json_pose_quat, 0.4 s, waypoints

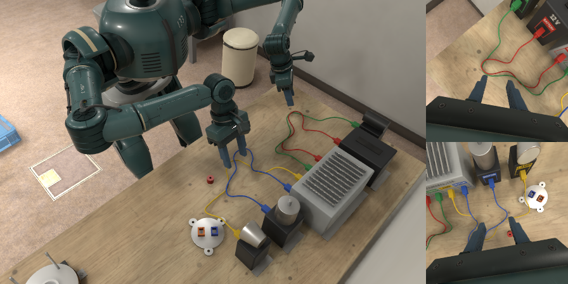R 495 -77 937, 35 0 -94, 0 -100 -1, 50. L 425 273 895, 31 21 -93, 58 -82 1, 42. Base. Camera 851 -531 1653, -46 47 -75, 70 72 2
{"right": {"position": [0.495, -0.077, 0.937], "rotation": [0.002, -0.984, 0.002, -0.175], "gripper": 0.050}, "left": {"position": [0.425, 0.273, 0.895], "rotation": [0.053, -0.935, -0.298, -0.183], "gripper": 0.042}, "base": [0.000, 0.000, 0.000]}

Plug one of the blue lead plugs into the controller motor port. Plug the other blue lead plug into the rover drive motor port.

{"done": true}
